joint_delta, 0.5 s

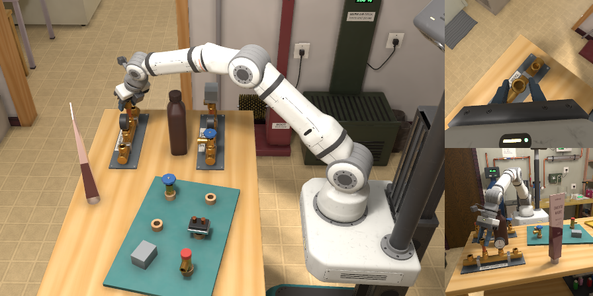R joints 22 47 62 -14 44 29, 772 -323 129, 36 -33 -88, -68 -73 0, 42. Torso joints 551. Base. Camera 371 989 1035, 4 -77 -64, -100 -6 0

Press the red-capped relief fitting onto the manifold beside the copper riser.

R483419584504496491508 B500500500
